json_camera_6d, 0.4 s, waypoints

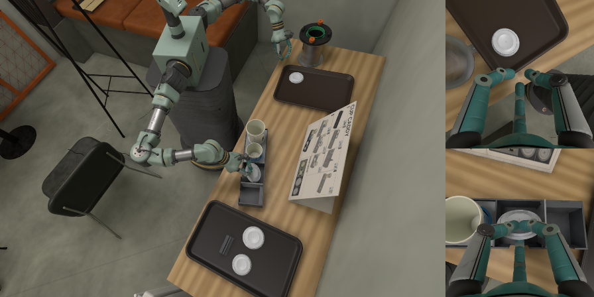R 123 101 1106, 75 38 54, -44 90 -3, 2, tips 0 -9 144, 7 3 143, -10 5 145. L 342 -521 1353, 29 80 52, -48 59 -65, 20, tips 0 18 147, 16 -9 147, -16 -9 146. Base. Camera 1130, -15 -44 -89
{"right": {"position": [0.123, 0.101, 1.106], "rotation": [0.500, 0.216, -0.839, -0.440, 0.897, -0.031], "gripper": 0.002, "thumb": [0.000, -0.009, 0.144], "index": [0.007, 0.003, 0.143], "middle": [-0.010, 0.005, 0.145]}, "left": {"position": [0.342, -0.521, 1.353], "rotation": [0.828, 0.063, -0.557, -0.480, 0.591, -0.648], "gripper": 0.020, "thumb": [0.000, 0.018, 0.147], "index": [0.016, -0.009, 0.147], "middle": [-0.016, -0.009, 0.146]}, "base": [0.000, 0.000, 0.000]}

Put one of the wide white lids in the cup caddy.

{"right": {"position": [0.124, 0.109, 1.126], "rotation": [0.496, 0.207, -0.843, -0.440, 0.897, -0.038], "gripper": 0.004, "thumb": [0.000, -0.010, 0.144], "index": [0.008, 0.003, 0.143], "middle": [-0.012, 0.006, 0.145]}, "left": {"position": [0.342, -0.521, 1.353], "rotation": [0.828, 0.063, -0.557, -0.481, 0.591, -0.648], "gripper": 0.020, "thumb": [0.000, 0.018, 0.146], "index": [0.015, -0.009, 0.146], "middle": [-0.016, -0.009, 0.146]}, "base": [0.000, 0.000, 0.000]}
